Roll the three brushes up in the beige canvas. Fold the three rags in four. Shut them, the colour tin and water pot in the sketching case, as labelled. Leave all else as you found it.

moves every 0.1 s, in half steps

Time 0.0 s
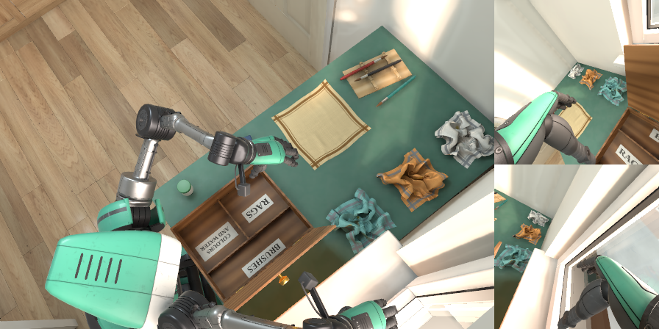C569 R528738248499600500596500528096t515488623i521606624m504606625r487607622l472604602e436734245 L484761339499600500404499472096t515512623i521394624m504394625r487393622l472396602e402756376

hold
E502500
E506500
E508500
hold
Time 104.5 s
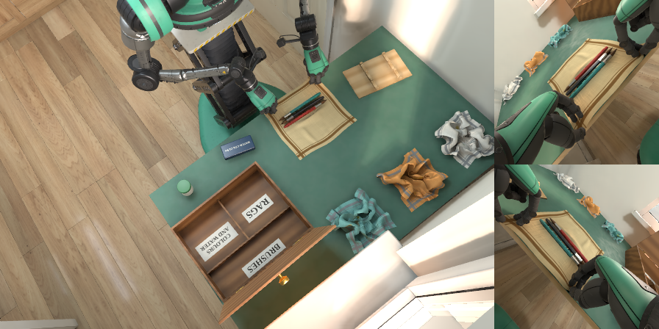C569 R475847430500600500578500437000t516542623i524555625m506553624r490543556l478542551e371805449 L516847460496600505464494593016t515469625i524437625m506437626r490459566l479461560e506787565

R489500499 L490504506
R490498501 L491504508i499501500
R492498499 L489506509
R490498498 L488506507i500503499m500499500
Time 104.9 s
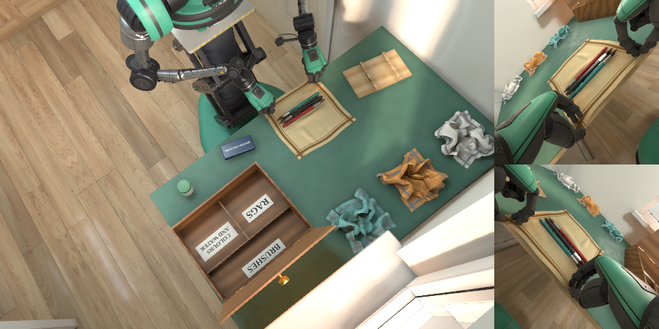C569 R474847430500600500578500437000t516542623i524555625m506553624r490543556l478542551e369805449 L515847461496600505464494593017t515469625i523435626m506439626r490459566l479461560e505787566

R490500498 L488506507
R490500498 L488506507i501505499
hold
hold
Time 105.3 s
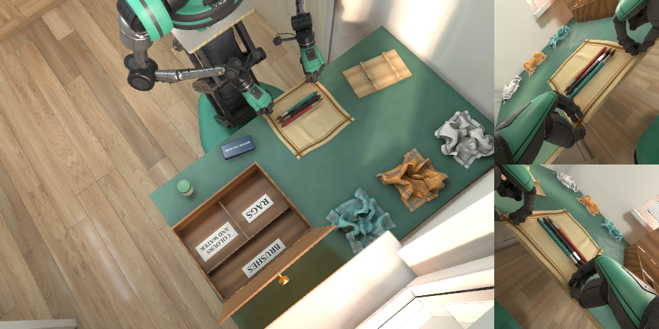C569 R472847430500600500578500437000t516542623i524555625m506553624r490543556l478542551e368804448 L513847461496600505464494593016t515469625i524436626m506438626r490459566l479461560e504787566

Li499505499
hold
L498504504t500502500i499503499m500498500
L497504505496500495500t500503500i499502498m500497500
L495502507489500491500t500502500m500498500
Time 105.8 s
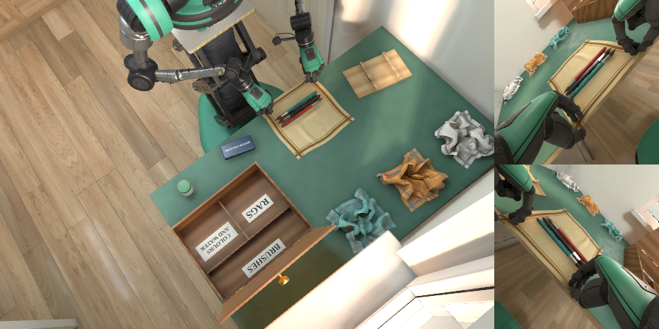C569 R472847430500600500578501437000t516542623i524555625m506553624r490543556l478542551e368804448 L512847462498600503464497593019t515470625i524437625m506436625r490459566l479461560e504787567

L495500507485500489500t500504500i500498499m500495500
L497498505484502487500i500496500
L497500503480502485500i500495501
L497502503477500482500i500497501m500499500
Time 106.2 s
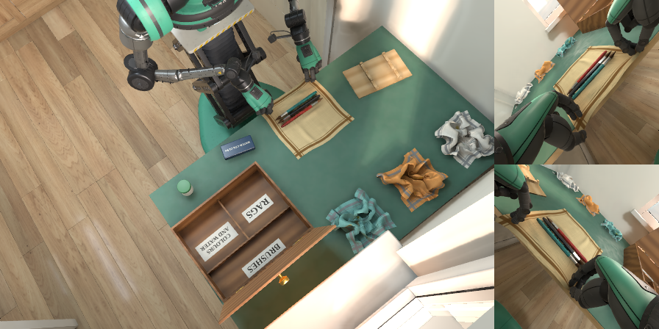C569 R472847430499600500578501437000t516542623i524555625m506553624r490543556l478542551e368804448 L512847462505600492465509593025t515474625i523435624m506432625r490459566l479461560e497784572

L497506505473500481500m500501500
L497506505473500481500
L495506504475500482500
L497506503476500481500t500499500
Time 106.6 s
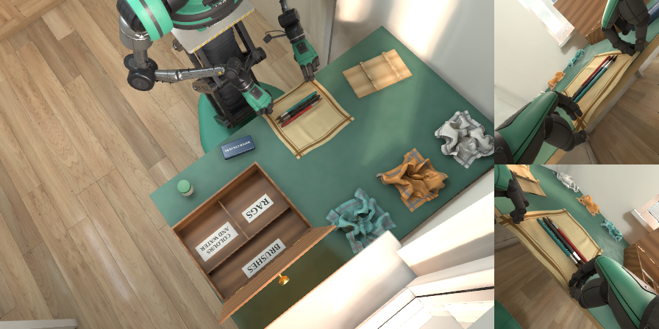C569 R472847430499600500578501437000t516542623i524555625m506553624r490543556l478542551e368804448 L512848462520594472467533588026t515474625i523433625m506433625r490459566l479461560e482784576

L495508504475500479500
L497508505476500481500t500497500i500502500m500503500
L497504503483500488500t500496499i500501500m500502500
L500500497491500495500t501493498i500503499m500503499r500500497l500500498
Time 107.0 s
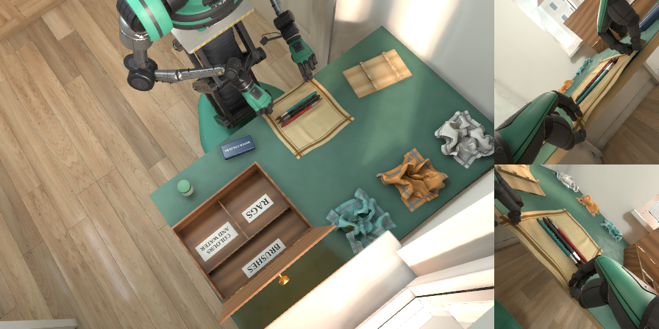C569 R472847430500600500578500437000t516542623i524555625m506553624r490543556l478542551e368804448 L512849462530586459472549583021t515471624i523434625m506435625r490459566l479461560e464784574

L503498495495500497500t500497500i500504500m500503500r500501500l501500500
R500500500 L502498493t500499500i500501500m500501500l501500500
L504494492508500506500t500496499i500502500m500502499r500500499l500500499
L505492491520500515500t500498500i500503500m500504500r500500501l500500501
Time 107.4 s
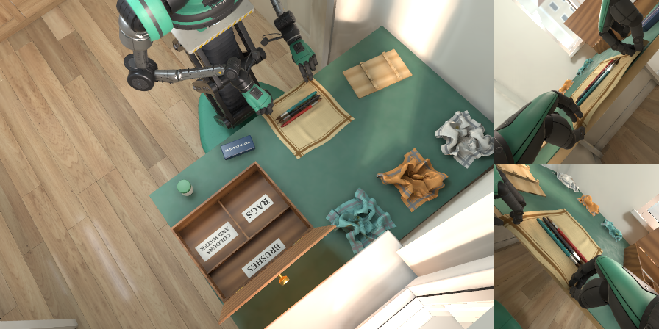C569 R472847430500600500578501437000t516542623i524555625m506553624r490543556l478542551e368804448 L512848461529587459472548583016t515468624i523437625m506437625r490460565l479461559e465785573

L506490492527500519500t500498501
L506492492528500521500i500504500m500503501e619496505
L504494492527500519500t500498500i500504500m500503500e609498493
L504496492525500518500t500497499i500501500l500500499
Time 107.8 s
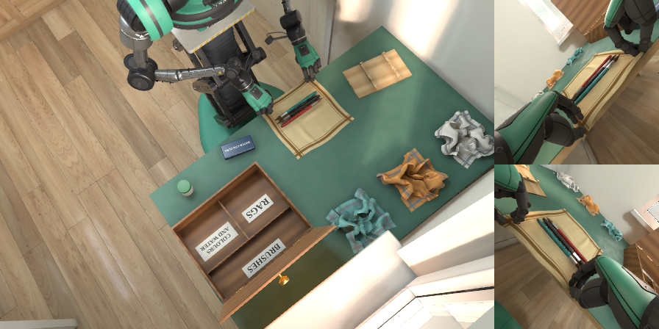C569 R472847430500600500578501437000t516542623i524555625m506553624r490543556l478542551e368804448 L513847460515597479466525591008t515465624i524442625m506442625r490460566l479461560e488784574

L502496493524500516500t500493497i500503499m500504498r500500498l500500498
L503496495521500516500t499500500i500501500m500499500r500499500l500500499
L502498496515500511500t500499500m500501500r500499499
L502498499t501496499i499502499m500502499r500499498l500499498
